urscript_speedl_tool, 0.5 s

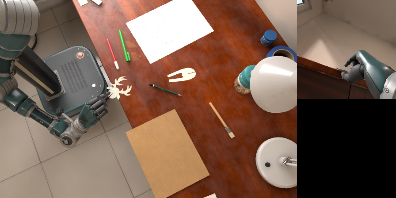R -167 896 280, 74 10 67, 16 -99 -2, 10, tips 15 29 124, 15 64 126, 6 44 74, -10 41 66, -21 39 60. Camera 1650, -1 96 29, 100 1 0

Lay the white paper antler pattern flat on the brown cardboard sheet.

speedl(in_tool([0.000, 0.001, 0.021, 0.00, 0.00, 0.00]), a=5)
rq_move(228)
set_thumb([0.000, 0.000, 0.000])
set_index([0.000, 0.000, 0.000])
set_middle([0.000, 0.000, 0.000])
set_ring([0.000, 0.000, 0.000])
set_little([0.000, 0.000, 0.000])
